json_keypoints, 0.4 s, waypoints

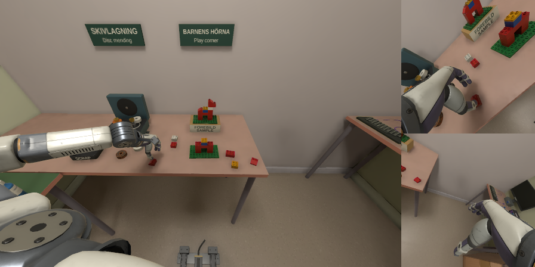R 400 -380 324, 0 0 -100, 100 0 0, 96, tips 15 -12 123, 21 106 124, 4 106 125, -13 107 122, -28 104 102. L 448 417 71, 0 -1 -100, -98 -20 1, 43, tips 15 -18 124, 24 -76 125, 6 -76 125, -10 -40 66, -21 -39 60. Base. Head 23 39. Camera 128 34 555, 71 31 -63, 40 -92 0
{"right": {"points": [400.2, -380.3, 443.6, 342.2, -380.2, 323.5, 458.2, -380.2, 323.6], "thumb": [14.9, -12.0, 123.1], "index": [21.1, 105.6, 124.2], "middle": [3.9, 106.3, 125.3], "ring": [-12.5, 106.7, 121.6], "little": [-28.1, 104.4, 102.2]}, "left": {"points": [448.7, 418.1, 191.4, 417.1, 410.3, 71.7, 479.0, 423.3, 71.2], "thumb": [15.1, -18.0, 124.2], "index": [23.6, -76.4, 125.2], "middle": [6.4, -76.0, 125.0], "ring": [-9.7, -40.2, 65.9], "little": [-21.4, -39.3, 60.0]}, "base": [0.0, 0.0, 0.000], "head": [0.407, 0.682]}

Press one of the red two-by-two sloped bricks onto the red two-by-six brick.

{"right": {"points": [400.4, -380.2, 443.5, 342.5, -380.2, 323.5, 458.5, -380.2, 323.5]}, "left": {"points": [433.2, 433.9, 173.3, 401.9, 428.1, 53.3, 464.5, 440.0, 53.3], "thumb": [15.2, -17.6, 124.2], "index": [23.6, -76.7, 125.2], "middle": [6.4, -76.1, 124.9], "little": [-21.2, -39.3, 60.1]}, "base": [-0.1, -0.1, 0.000]}
